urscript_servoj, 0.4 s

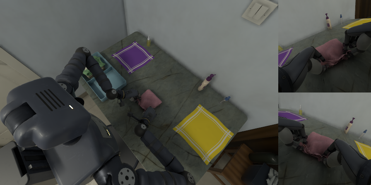R joints 46 40 -91 133 -7 -73 102, 401 -18 19, 20 38 -90, 97 5 24, 0, tips 14 37 124, 16 52 126, 6 43 68, -10 40 61, -21 39 55. L joints 72 50 -118 135 -9 -62 119, 404 78 17, 18 -38 -91, -97 11 -24, 0, tips 14 -39 124, 16 -54 125, 7 -44 66, -10 -40 58, -21 -39 53. Torso joints 603. Base. Camera 189 -203 876, 27 34 -90, 76 -65 -2
servoj([0.8029, 0.6989, -1.5798, 2.3193, -0.1165, -1.2799, 1.7791]) # right
rq_move(255) # right
set_thumb([0.014, 0.037, 0.124]) # right
set_index([0.016, 0.052, 0.126]) # right
set_middle([0.006, 0.043, 0.068]) # right
set_ring([-0.010, 0.040, 0.061]) # right
set_little([-0.021, 0.039, 0.055]) # right
servoj([1.2615, 0.8731, -2.0662, 2.3624, -0.1576, -1.0771, 2.0841]) # left
rq_move(255) # left
set_thumb([0.014, -0.039, 0.124]) # left
set_index([0.016, -0.054, 0.125]) # left
set_middle([0.007, -0.044, 0.066]) # left
set_ring([-0.010, -0.040, 0.058]) # left
set_little([-0.021, -0.039, 0.053]) # left
set_torso([0.603])
set_base([0.000, 0.000, 0.0000])

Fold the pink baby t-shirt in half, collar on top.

servoj([0.8126, 0.6981, -1.5754, 2.3168, -0.0922, -1.2831, 1.7697]) # right
set_thumb([0.018, 0.058, 0.116]) # right
set_index([0.022, 0.029, 0.115]) # right
set_middle([0.006, 0.043, 0.063]) # right
set_ring([-0.009, 0.041, 0.057]) # right
set_little([-0.021, 0.040, 0.053]) # right
servoj([1.2686, 0.8777, -2.0645, 2.3613, -0.1411, -1.0667, 2.0800]) # left
set_thumb([0.018, -0.059, 0.116]) # left
set_index([0.020, -0.035, 0.116]) # left
set_middle([0.007, -0.045, 0.063]) # left
set_ring([-0.010, -0.041, 0.057]) # left
set_little([-0.021, -0.041, 0.051]) # left
set_base([0.000, 0.000, -0.0001])
